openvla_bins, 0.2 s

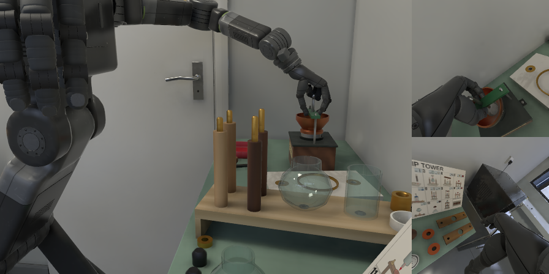R -110 -43 277, 2 96 27, 36 24 -90, 96, tips 15 -12 123, 21 106 124, 4 106 125, -13 107 122, -28 104 102. L 309 -75 1019, 6 96 26, -98 1 17, 18, tips 15 -31 124, 23 -64 125, 6 -64 125, -10 -43 56, -22 -42 51. Base. Camera 377, -3 -96 -26

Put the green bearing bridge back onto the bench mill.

128 128 128 128 128 128 255 128 128 128 128 128 128 128 128 128 128 128 128 128 128 128 127 128 127 128 127 128 9 128 128 128 128 128 128 128 128 128 128 128 128 128 128 128 128 128 128
